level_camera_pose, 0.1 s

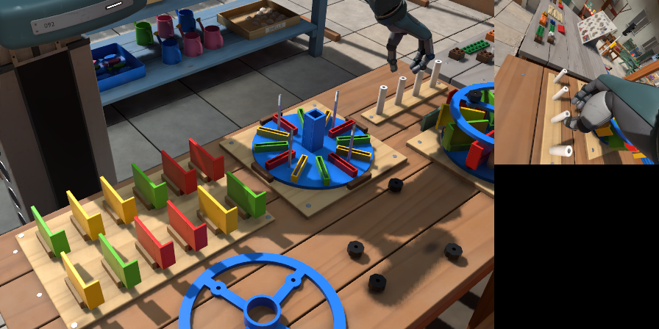R 355 580 1051, 0 100 0, 100 0 9, 30, tips 15 24 124, 21 69 125, 4 69 125. Base. Camera 680, 0 64 77, 100 0 0
R589645513500600500600500509030t500500500i500500500m500500500 B500500500

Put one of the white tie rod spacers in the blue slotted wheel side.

R589646513500600500600500509030i500501500
